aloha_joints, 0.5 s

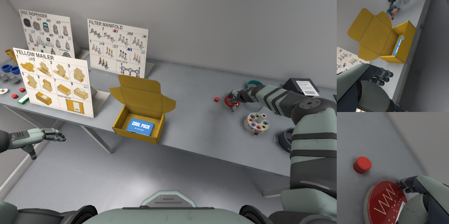R joints 93 36 40 57 18 -2 -47, 652 -369 809, -1 0 -100, 100 -9 -1, 81, tips 13 -23 96, 17 102 98, 3 103 97, -11 103 95. L joints 163 34 -61 118 -41 -32 -92, 314 429 974, 0 0 -100, -70 71 0, 81, tips 13 10 103, 18 -89 104, 3 -89 105, -10 -90 102. Torso joints 744. Base. Head 0 55. Camera 126 0 1466, 57 0 -82, 0 -100 0
[2.845, 0.602, -1.061, 2.065, -0.715, -0.555, -1.604, 1.00, 0.013, 0.010, 0.103, 0.018, -0.089, 0.104, 0.003, -0.089, 0.105, -0.010, -0.090, 0.102, 1.620, 0.625, 0.689, 0.996, 0.314, -0.041, -0.812, 1.00, 0.013, -0.023, 0.096, 0.017, 0.102, 0.098, 0.003, 0.103, 0.097, -0.011, 0.103, 0.095, 0.744, 0.000, 0.000, 0.000, 0.000, 0.960]

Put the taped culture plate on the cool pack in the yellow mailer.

[2.845, 0.602, -1.061, 2.065, -0.715, -0.555, -1.604, 1.00, 0.013, 0.010, 0.103, 0.018, -0.089, 0.104, 0.003, -0.089, 0.105, -0.010, -0.090, 0.102, 1.625, 0.625, 0.689, 1.000, 0.317, -0.039, -0.812, 1.00, 0.013, -0.021, 0.097, 0.017, 0.096, 0.100, 0.003, 0.101, 0.098, -0.011, 0.101, 0.096, 0.744, 0.000, 0.000, 0.000, 0.000, 0.958]
